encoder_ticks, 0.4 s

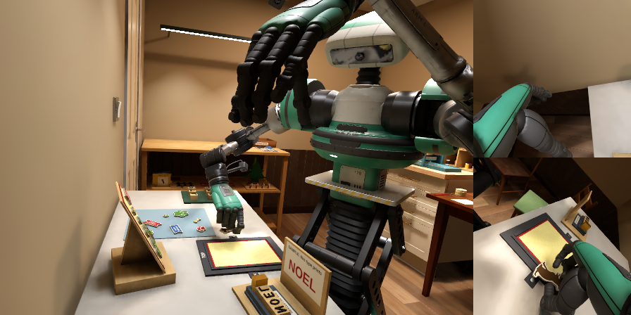R joints 7 59 -24 118 81 -63 -48, 353 -190 30, -1 0 -100, 22 97 0, 18, tips 17 24 107, 17 68 108, 6 45 63, -10 43 56, -22 42 51. L joints 85 23 -45 73 45 -96 31, 632 150 379, 0 -1 -100, -100 0 0, 96, tips 15 12 123, 21 -106 124, 4 -106 125, -13 -107 122, -28 -104 102. Torso joints 329. Base. Camera 897 356 382, -70 -70 -17, -71 70 8
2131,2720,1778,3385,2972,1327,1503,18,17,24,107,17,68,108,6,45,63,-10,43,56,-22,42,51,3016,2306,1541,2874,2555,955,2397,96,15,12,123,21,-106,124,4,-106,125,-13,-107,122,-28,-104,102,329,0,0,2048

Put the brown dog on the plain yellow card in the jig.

2167,2641,1686,3435,2847,1311,1596,3,17,29,104,18,60,105,6,45,63,-10,42,56,-21,41,51,3016,2306,1540,2874,2555,955,2397,96,15,12,123,21,-106,124,4,-106,125,-13,-107,122,-28,-104,102,329,0,0,2048
